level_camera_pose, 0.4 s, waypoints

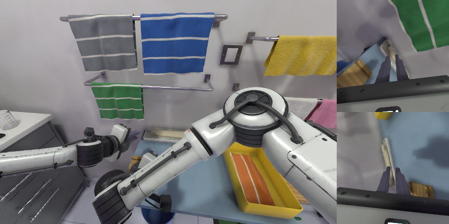R -17 415 313, 33 54 78, -39 83 -40, 16. L -158 413 453, 23 50 83, 39 -83 39, 16. Base. Head 0 32. Camera 576, 0 53 85, 100 0 0
R496604328533554578461583460016 L461603363523550583539417539016 B500500500 E500500

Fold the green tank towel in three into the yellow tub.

L461603363523551583539417539016 B500500589
